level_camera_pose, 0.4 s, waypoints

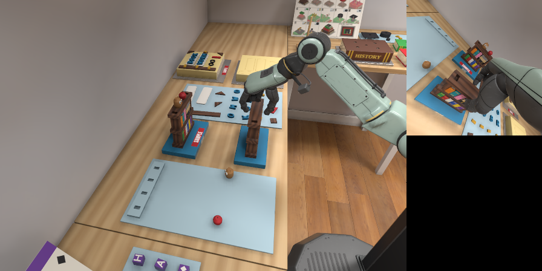R 161 514 714, 2 98 17, -97 -2 24, 31, tips 20 22 148, 20 90 150, 8 53 82, -13 51 73. Camera 690, -2 66 75, 100 3 0
R540628429502598517403498524031t500500500i500500500m500500500r500500500

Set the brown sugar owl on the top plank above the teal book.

R540627429502598518403498524031t499500500m500499508r500498507
